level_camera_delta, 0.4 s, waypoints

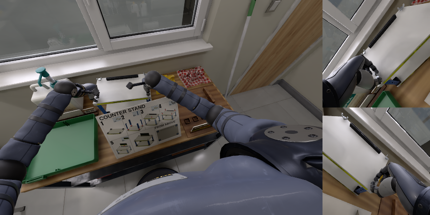R -83 559 473, -1 100 0, -30 0 95, 7, tips 15 31 125, 15 63 126, 6 44 74, -10 40 66, -21 39 59. L -375 560 426, -8 100 0, -5 0 -100, 5, tips 17 -33 124, 15 -62 125, 6 -44 74, -10 -40 66, -21 -39 59. Base. Head -20 57. Camera 772, 0 84 55, 100 0 0

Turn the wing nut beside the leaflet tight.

R501500501500590499499t501500500i500499500m500500500r500500500l500500500 L497500499506589515503t492503500i500500501m500500500r500500500l500500500 B500500500 E500500
